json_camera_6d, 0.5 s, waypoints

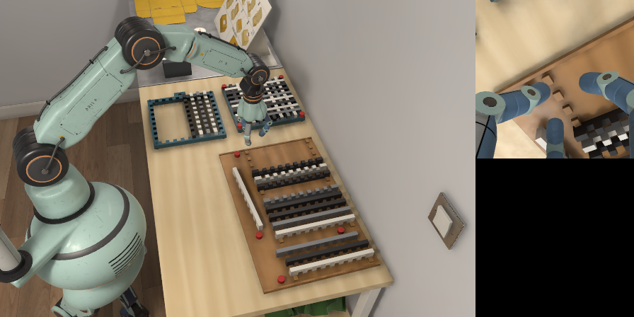R 44 -78 1451, -1 69 72, 70 52 -49, 38, tips 0 -14 147, 29 17 147, -29 17 147. Base. Camera 1073, 0 -69 -72
{"arm": {"position": [0.044, -0.078, 1.451], "rotation": [0.711, -0.505, 0.489, 0.703, 0.518, -0.487], "gripper": 0.038, "thumb": [0.000, -0.014, 0.147], "index": [0.029, 0.017, 0.147], "middle": [-0.029, 0.017, 0.147]}, "base": [0.000, 0.000, 0.000]}

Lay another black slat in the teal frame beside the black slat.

{"arm": {"position": [0.156, -0.008, 1.406], "rotation": [0.962, -0.198, 0.186, 0.271, 0.688, -0.673], "gripper": 0.038, "thumb": [0.000, -0.014, 0.147], "index": [0.028, 0.017, 0.147], "middle": [-0.029, 0.017, 0.147]}, "base": [0.000, 0.000, 0.000]}
